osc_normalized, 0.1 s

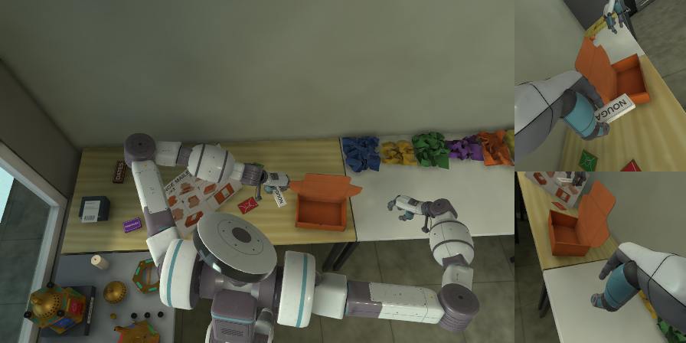R 528 -639 960, 4 8 -100, 61 79 9, 23, tips 22 28 153, 22 88 154, 9 54 93. L 538 -73 1023, 9 2 -100, -45 89 -2, 35, tips 22 -27 153, 29 -83 154, 6 -81 154. Base. Camera -206 -113 2578, 47 8 -88, 15 -99 -1

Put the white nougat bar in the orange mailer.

[0.000, 0.000, 0.000, 0.000, 0.000, 0.000, 0.61, 0.000, 0.000, 0.000, 0.000, 0.000, 0.000, 0.000, 0.000, 0.000, -0.014, -0.137, -0.042, 0.009, 0.001, -0.048, 0.67, 0.000, 0.000, 0.000, 0.000, 0.000, 0.000, 0.000, 0.000, 0.000, 0.000, 0.000, 0.000]
